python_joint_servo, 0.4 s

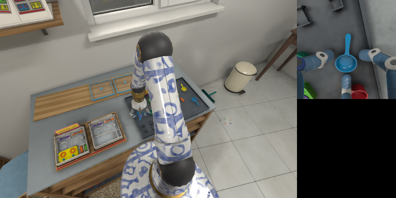R joints 11 39 6 120 -8 21 -40, 453 -42 23, 1 1 -100, 75 66 2, 49, tips 0 -33 146, 28 16 147, -29 17 146. Torso joints 514. Base. Camera 7 118 780, 55 -27 -79, -44 -90 0
arm.servo_j([0.198, 0.684, 0.098, 2.088, -0.145, 0.363, -0.704])
arm.gripper.move(0.049)
arm.move_thumb(0.000, -0.033, 0.146)
arm.move_index(0.028, 0.016, 0.147)
arm.move_middle(-0.029, 0.017, 0.146)
torso.move(0.514)
base.move(0.000, 0.000, 0.000)

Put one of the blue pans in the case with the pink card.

arm.servo_j([0.195, 0.684, 0.097, 2.089, -0.146, 0.361, -0.701])
arm.gripper.move(0.038)
arm.move_thumb(0.000, -0.027, 0.146)
arm.move_index(0.022, 0.012, 0.147)
arm.move_middle(-0.025, 0.015, 0.146)
